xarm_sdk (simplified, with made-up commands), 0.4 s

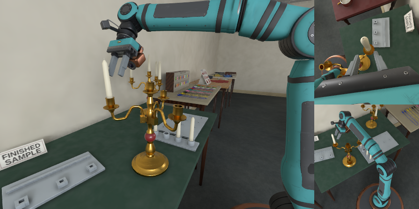R 575 410 376, -21 42 -88, 93 37 -4, 42. Base. Camera 66 605 411, 77 -58 -28, -60 -80 1
arm.set_servo_cartesian([575.4, 410.3, 375.7, -177.3, -28.0, 110.5])
arm.set_gripper_position(322)
base.move(0.0, 0.0, 0.0)

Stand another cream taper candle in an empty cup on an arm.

arm.set_servo_cartesian([597.6, 293.6, 361.1, -178.2, -28.7, 113.4])
base.move(0.0, -0.1, 0.0)
